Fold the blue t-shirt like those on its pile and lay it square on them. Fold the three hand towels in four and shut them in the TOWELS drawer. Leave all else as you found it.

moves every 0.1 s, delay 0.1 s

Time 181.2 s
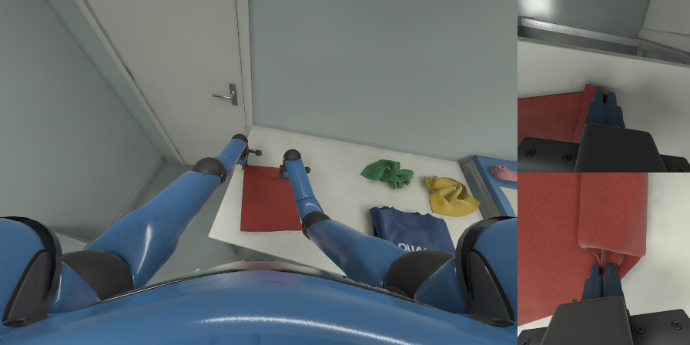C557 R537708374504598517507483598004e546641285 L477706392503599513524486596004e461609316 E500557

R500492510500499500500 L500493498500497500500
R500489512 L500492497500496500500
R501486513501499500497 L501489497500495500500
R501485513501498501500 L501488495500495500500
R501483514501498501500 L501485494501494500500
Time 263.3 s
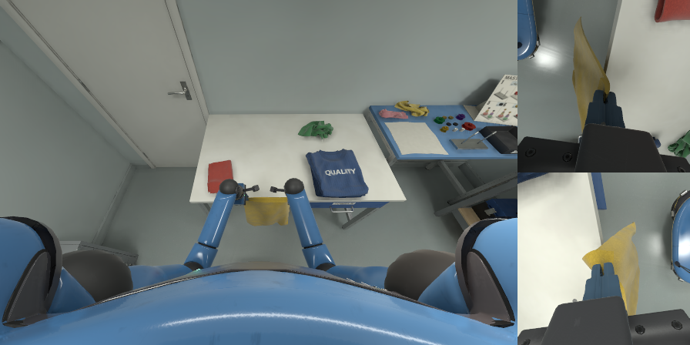C557 R541705340514596525502525403003e551652248 L482705339521595525498475597004e447652248 E500557

B529501500
B531500500
R500500500 B534500501
B536500501
B538501501
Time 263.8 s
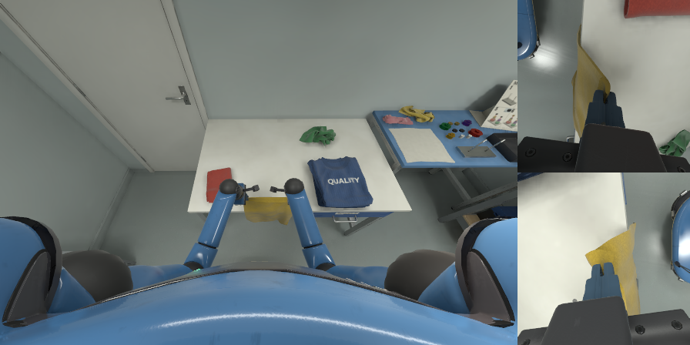C557 R541705340514596525502525403003e552652248 L482705339521595525498475597004e447652248 E500557

B538501501
B539500500
B539500500
B538501501
B537501501
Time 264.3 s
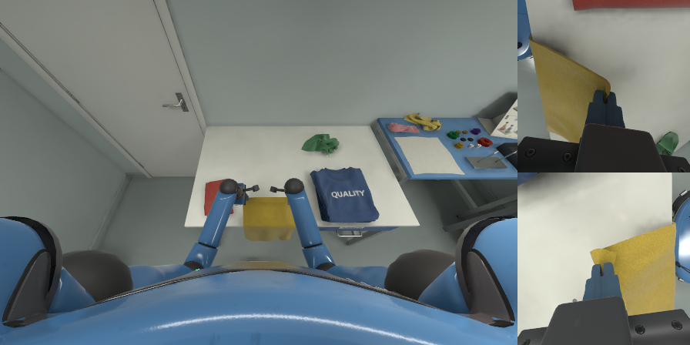C557 R541705340514596525502525403003e552652248 L482706339521595524498475597004e447652247 E500557

B536500501
B534500501
B531500500
B529500500
B525501501
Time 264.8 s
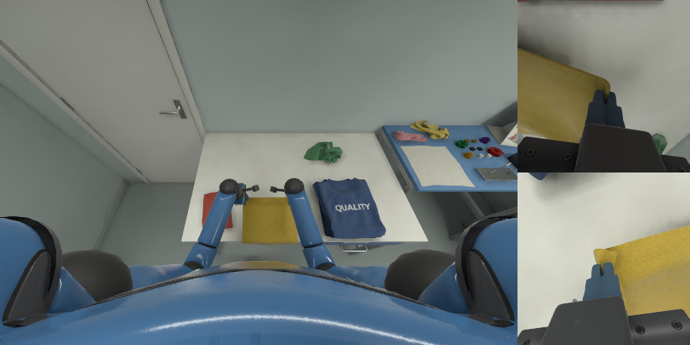C557 R541705340514596524502524403003e551652247 L482706338521595524498475597004e447652247 E500557

B522501501
B518500500
B514500500
B509500500
B505500500
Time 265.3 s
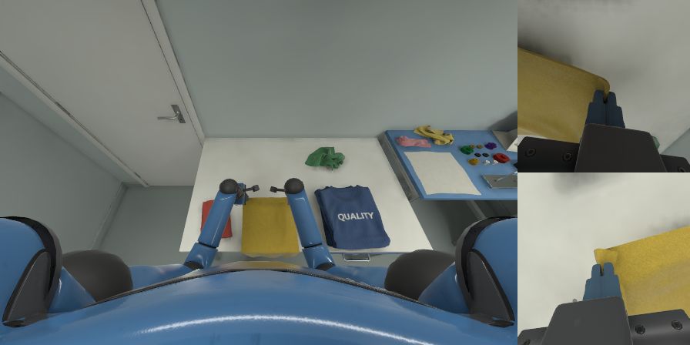C557 R541705340514596524502524403003e552652247 L482706338521595524498475597004e447652247 E500557

hold
hold
hold
hold
hold
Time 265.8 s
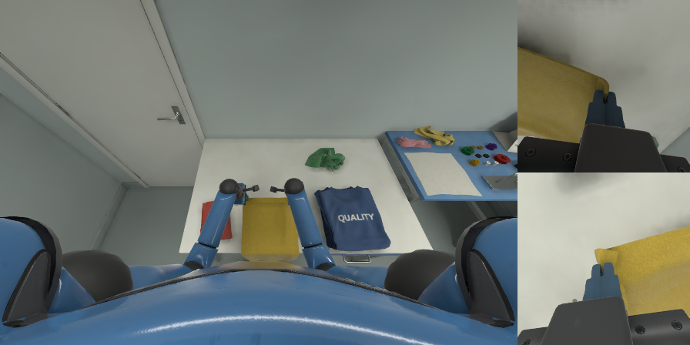C557 R541705340514596525502525403003e551652248 L482705339521595525498475597004e447652248 E500557

hold
hold
hold
hold
hold
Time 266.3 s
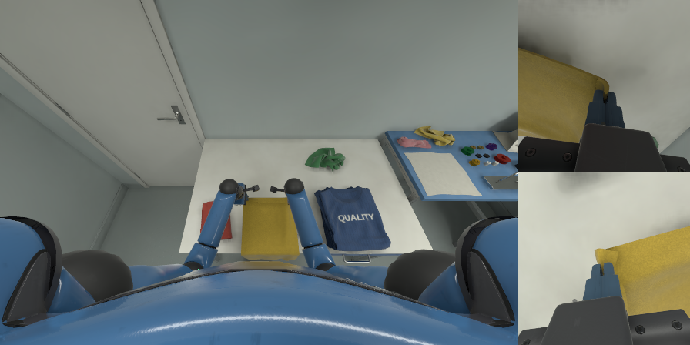C557 R541705340514596525502525403003e551652247 L481706339521595524498475597004e447652247 E500557

hold
hold
hold
hold
hold
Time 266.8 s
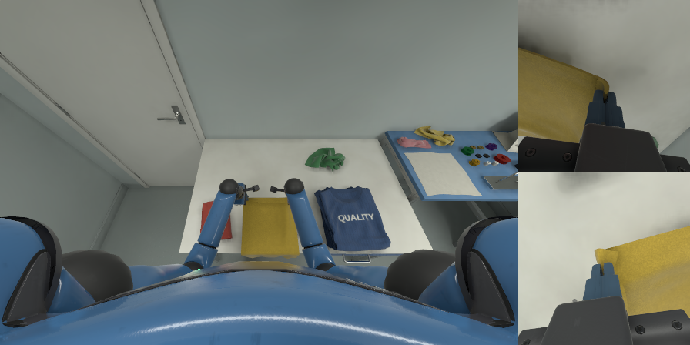C557 R541705340514596525502525403003e551652248 L482705339521595524498475597004e447652247 E500557

hold
hold
hold
hold
hold
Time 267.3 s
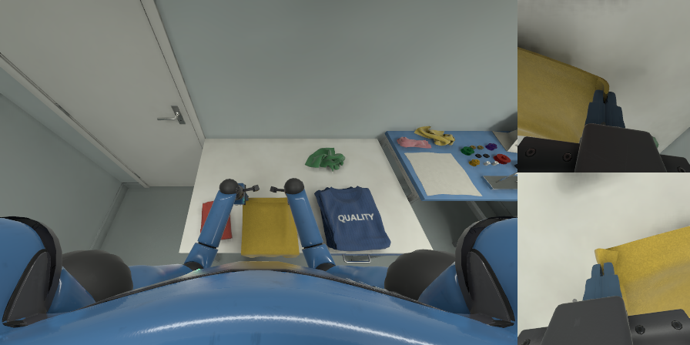C557 R541705340514596525502525403003e551652248 L482705339521595525498475597004e447652248 E500557

hold
hold
hold
hold
hold
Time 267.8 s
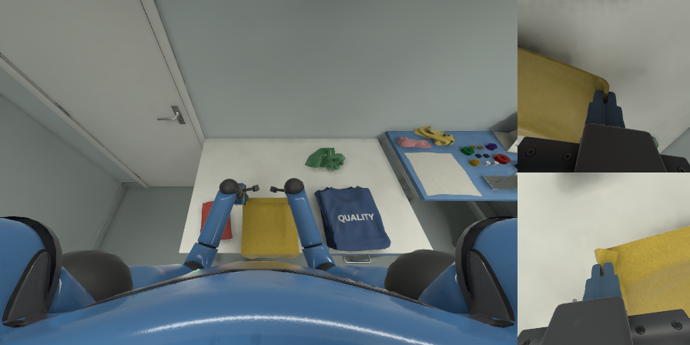C557 R541705340514596525502525403003e551652248 L482705339521595525498475597004e447652248 E500557

hold
hold
hold
hold
hold
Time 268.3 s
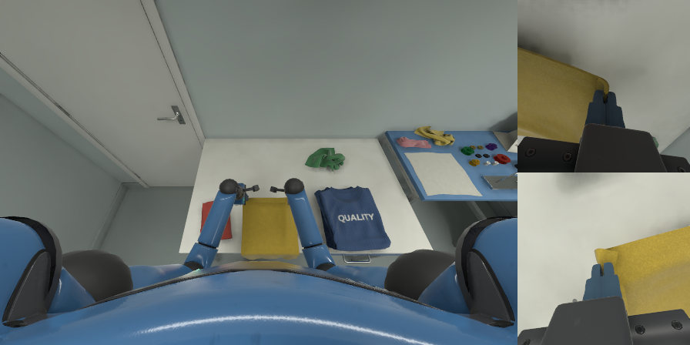C557 R541705340514596525502525403003e551652248 L482705339521595525498475597004e447652247 E500557

hold
hold
hold
hold
hold
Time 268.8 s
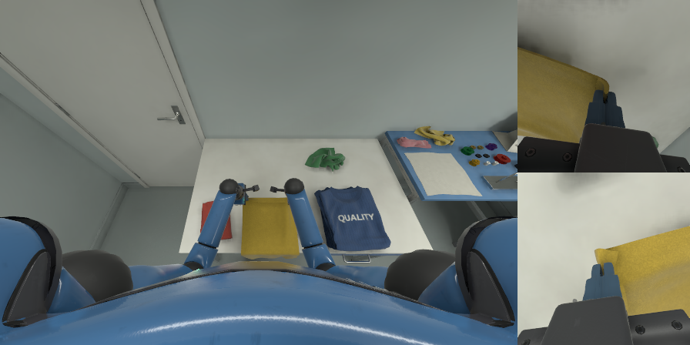C557 R541705340514596525502525403003e551652248 L482705339521595525498475597004e447652248 E500557

hold
hold
hold
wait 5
R500500504 L500500504500500500500
R500501509501500500500 L500501509501500500500
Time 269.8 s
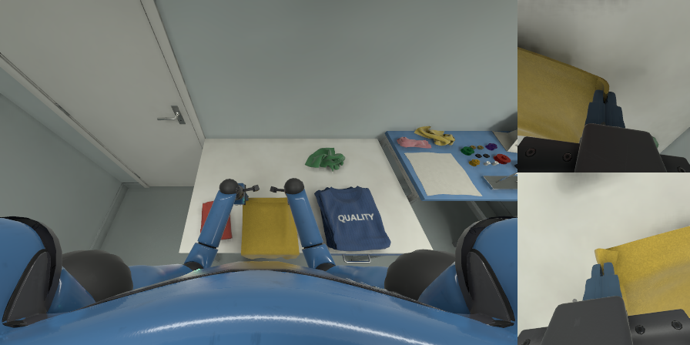C557 R541705340514596525502525403003e551652248 L482706339521595525498475597004e447652248 E500557

R501502513 L501502514
R501502516501500500500 L501502516501500500500
R501503521502500500500 L501503520502500500500
R501503525 L501503525502500500500
R501503528502500500500 L501504529502500500500
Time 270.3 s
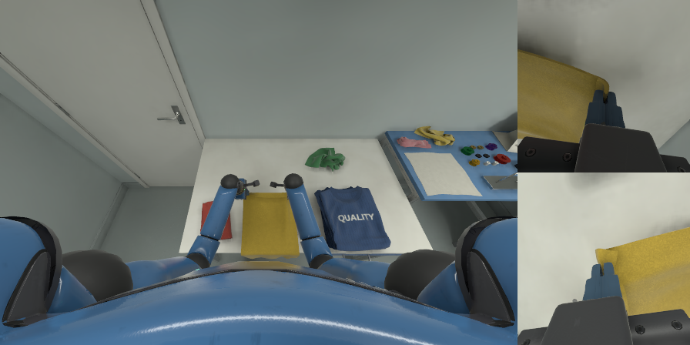C557 R541707349514595527502527404003e550651254 L482707348521594527498473596004e449651254 E500557

R502504532503500500500 L501504532503500500500
R502504535503500500500 L501504535503500500500
R501504536503501500500 L501504536503500501500
R501504535503501500500 L502504535503500501500
R502504533503500501500 L502504533503500500500
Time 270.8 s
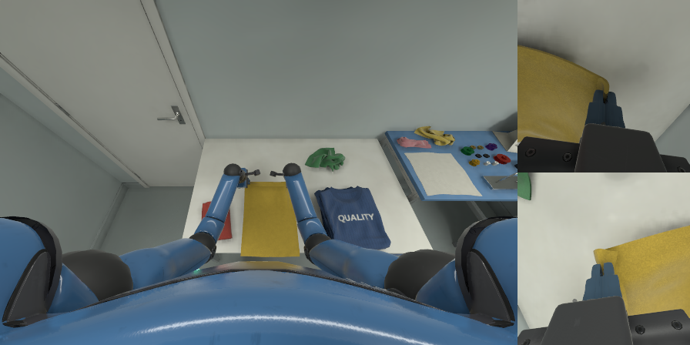C557 R542709367514594531501532405003e548648269 L482710366520593532499468595004e452647269 E500557

R502503529503500501500 L501503530503500500500
R501503525503500500500 L501503526503500500500
R501502521503500500500 L501502521
R501501517 L500501517502500500500
R500500513502500500500 L500501513
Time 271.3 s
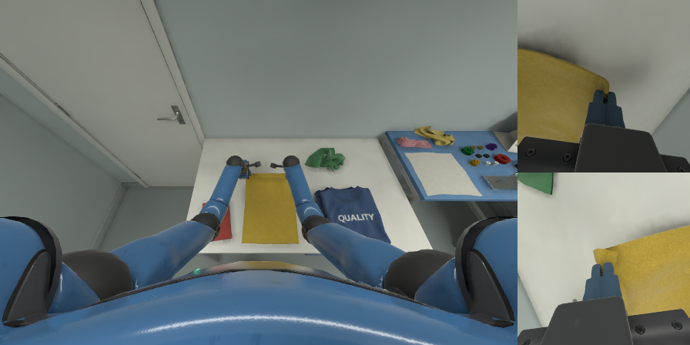C557 R543712382514592536501536407003e546642282 L483712381520591535499464593004e454641283 E500557

R500500510 L500501510
R500500505 L500499506
hold
hold
hold
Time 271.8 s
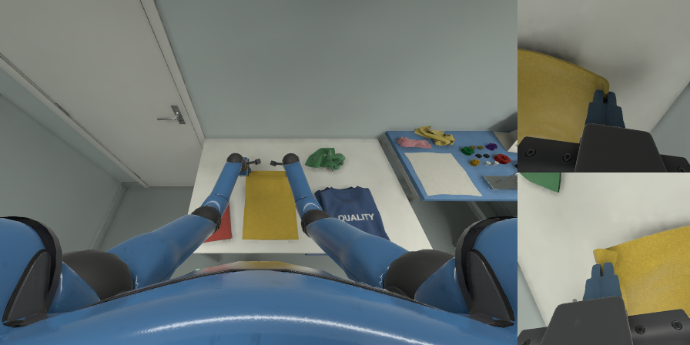C557 R543712385514592537501537407003e546640286 L483712385520591536499463593004e455638288 E500557

hold
hold
R500496496 L500497496
R500493492 L500493492
R500491490 L500491490
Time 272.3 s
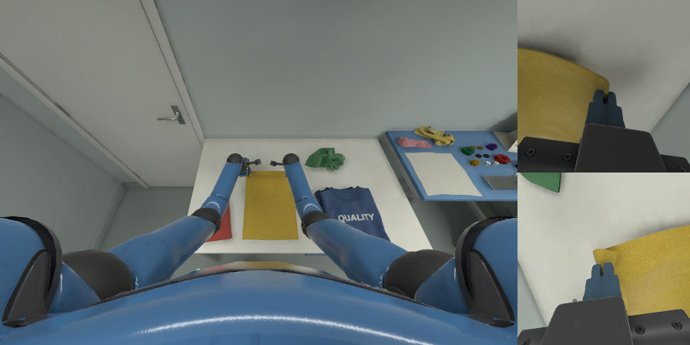C557 R543711384514592537501537407003e546640285 L483711383520591536499463593004e455638287 E500557

R500490489 L500490488
R499490487499500500500 L501489487
R499490486 L501489486499500500500
R499489484499500500500 L500489484
R500488482 L500489482
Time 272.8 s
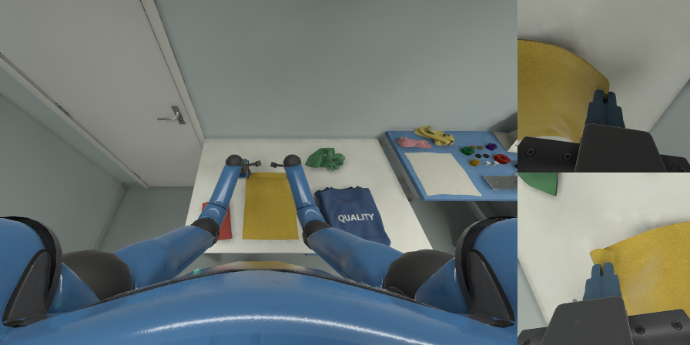C557 R542705378513592536501536407003e547644279 L483705377520591536499464593004e454643279 E500557

R500489478499500500500 L500489478499501500500
R499490475498500500500 L501490475
R499491472498500500500 L501492472498500500500
R500493470497500500500 L500494470497500500500
R500495467497500500500 L499495467496500500500
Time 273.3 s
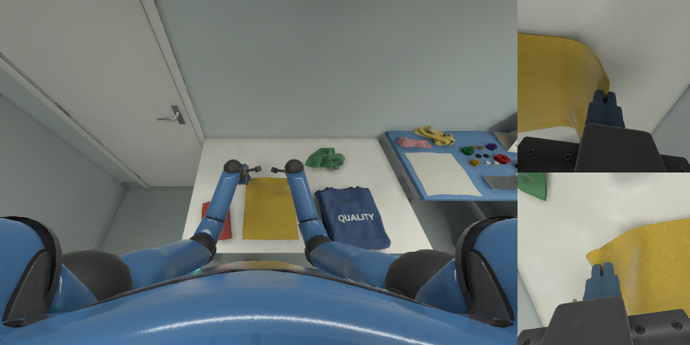C557 R542700364513593534501534406003e548648267 L484700364520592533500466594004e452648268 E500557

R500496465496500500500 L500496464496500500500
R500497463496500500500 L500497463496500500500
R500500462495500500500 L500500462495500500500
R500506462495500500500 L500506462494500500500
R500512464494500500500 L500512463494500500500
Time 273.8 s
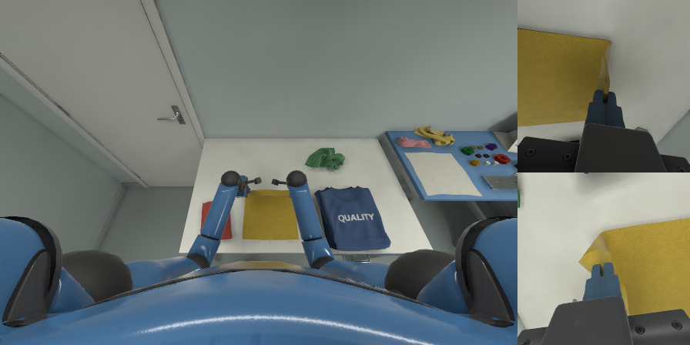C557 R542699344513595527501527404003e551651252 L484699344521594526499473596004e449651253 E500557

R500517465494500500500 L500517465494500500500
R500519466494500500500 L500520467494500500500
R500519469494500500500 L500520469495500500500
R500519471494500500500 L500519470495500500500
R500519473495500500500 L500519473494500500500
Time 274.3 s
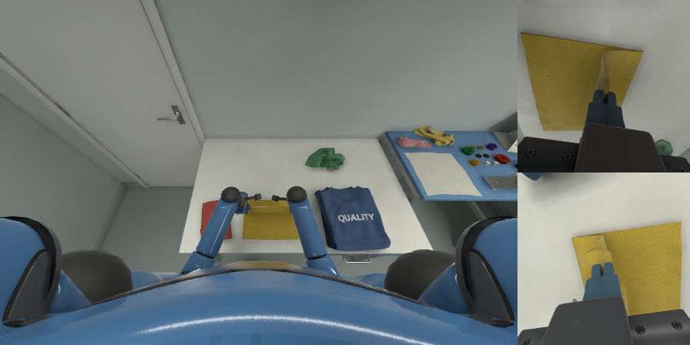C557 R542708326513598517501517401003e553652239 L484709325520596517499483598004e445652241 E500557

R500519475495501500500 L499519476494500500500
R500519479495501500500 L499519479495500500500
R500518482495500500500 L500518482496500500500
R500516484495500500500 L500516484496500500500
R500514486496500500500 L500514486496500500500
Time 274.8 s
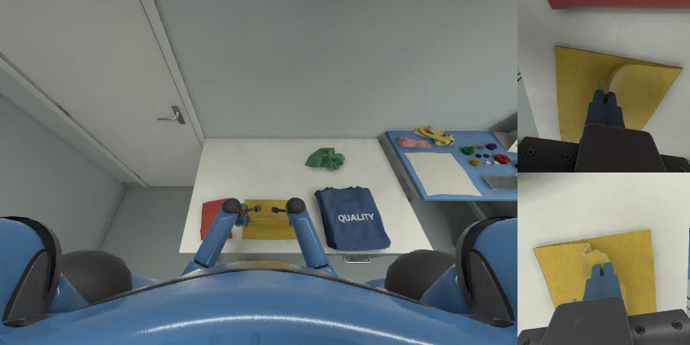C557 R543719314514599508501508400003e555652233 L484719313520598509499491600004e443652235 E500557

R500513489497500500500 L500512489496500500500
R500512490497500500500 L500512490497500500500
R500510492497500500500 L500510492497500500500
R500509493497500500500 L500509493
R500508494 L500508495498500500500
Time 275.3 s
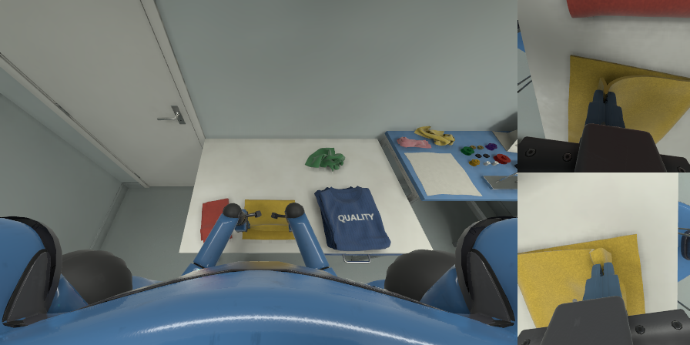C557 R543725308514599502501502400003e556651231 L484725308520598503499497600004e442652234 E500557

R500507495498500500500 L500508495498500500500
L500504497
R500501499 L500501498
hold
hold
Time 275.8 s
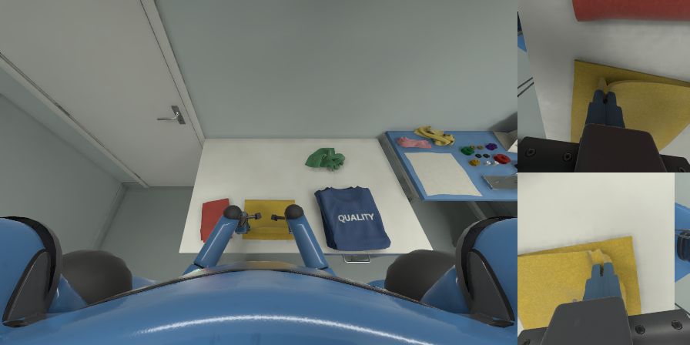C557 R543728307514599500501500400003e556651231 L484728306520598501499499600004e442652233 E500557

R501502499500500501500 L500501500499500500500
R501504499500500502500 L500504500499500501500
R501507498500500503500 L499507500499500502500
R501510498500500504500 L499509500499500503500
R501511497500500505500 L500510500499500503500
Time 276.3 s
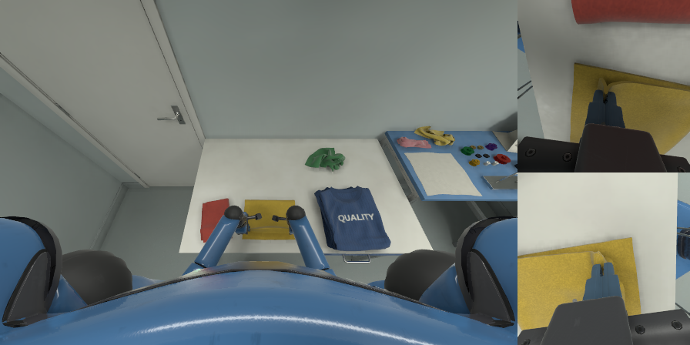C557 R543730306510599501501500400003e556651231 L484731306519598500499500600004e442652234 E500557

R501510497499500505500 L500509500499500503500
R501508498499500504500 L499507500
R500505499500500502500 L499505499500500502500
R500502500
L500501500
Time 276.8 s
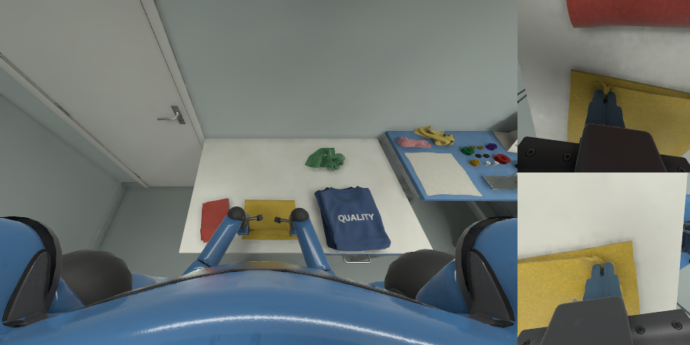C557 R543735305504600500501500400003e555651230 L484735306514599500499500600004e443652237 E500557

hold
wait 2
R500501500 L500501500
L500502500
R501501500 L500503500
R501502500 L500503500
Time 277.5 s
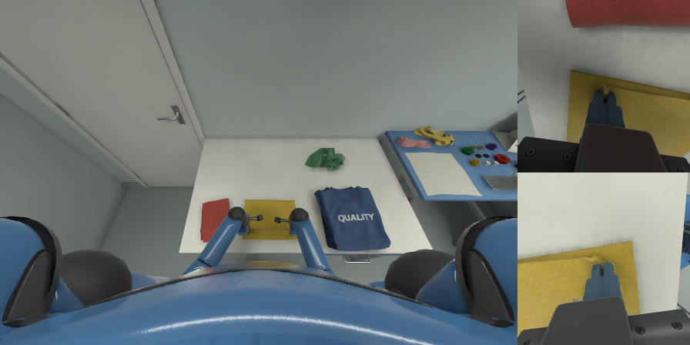C557 R543735305504600500501500400003e555651230 L484735306514599500499500600004e443652237 E500557

L500503500499500500500
R500501499 L500503500
hold
L500503499
hold
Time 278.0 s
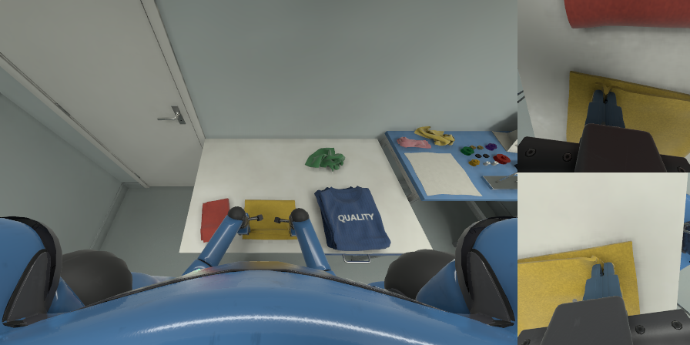C557 R543735305504600501501501400003e555651230 L484736306515599499499501600004e444652238 E500557

hold
R501501498499500501535 L500503498500500500534
R501501496 L500503495
R500501493500500500500 L500503492
R500501491 L500503490
R500500492 L499503490
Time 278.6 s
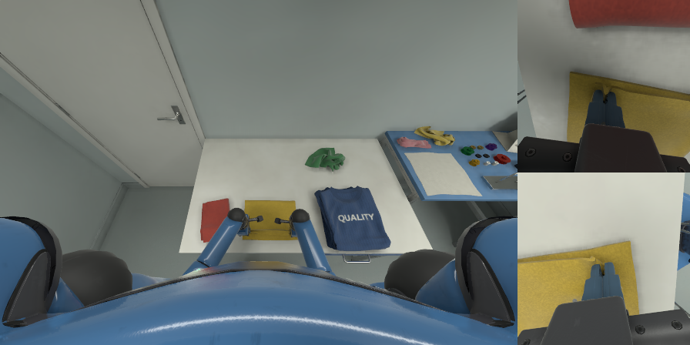C557 R543735303503600500501500400012e555651228 L484736305515599500499500600004e443652236 E500557

R500500494 L500501494
R500500497 L500501496
hold
hold
hold
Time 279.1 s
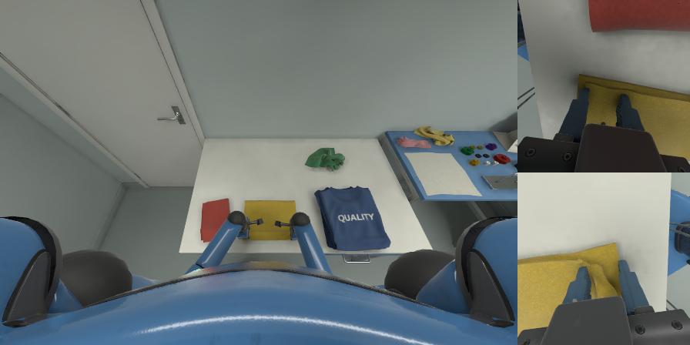C557 R544735301503600501501501400038e556651226 L484736302515599500499500600037e442652234 E500557

hold
R500497500500500500504 L500495500500501501505
R499493500500499500500 L499490500
R499491500499499501500 L500487500500501501500
R500490500 L500486500
